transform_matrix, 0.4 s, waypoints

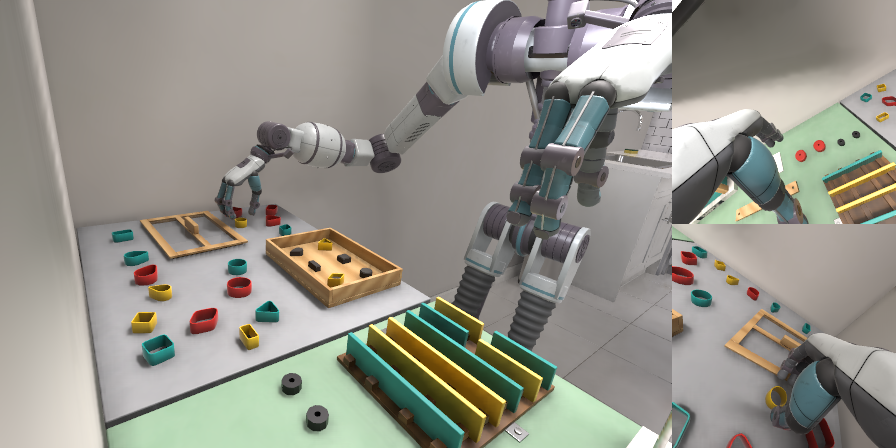R 521 -595 49, 0 0 -100, 100 -5 0, 45, tips 21 25 153, 34 91 154, 9 91 154. L 598 280 333, 0 0 -100, -100 0 0, 119, tips 22 14 152, 30 -130 154, 6 -130 154. Base. Camera 991 404 416, -61 -72 -34, -78 63 7
right matrix: 0.055 0.999 -0.003 0.521 0.999 -0.055 -0.002 -0.595 -0.002 -0.003 -1.000 0.049; gripper: 0.045; thumb: 0.021 0.025 0.153; index: 0.034 0.091 0.154; middle: 0.009 0.091 0.154
left matrix: 0.000 -1.000 0.000 0.598 -1.000 0.000 0.000 0.280 0.000 0.000 -1.000 0.333; gripper: 0.119; thumb: 0.022 0.014 0.152; index: 0.030 -0.130 0.154; middle: 0.006 -0.130 0.154
base: 0.000 0.000 0.000

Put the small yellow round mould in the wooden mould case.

right matrix: 0.054 0.999 -0.002 0.521 0.999 -0.054 -0.003 -0.594 -0.003 -0.002 -1.000 0.027; gripper: 0.032; thumb: 0.021 0.032 0.153; index: 0.034 0.083 0.154; middle: 0.009 0.083 0.154
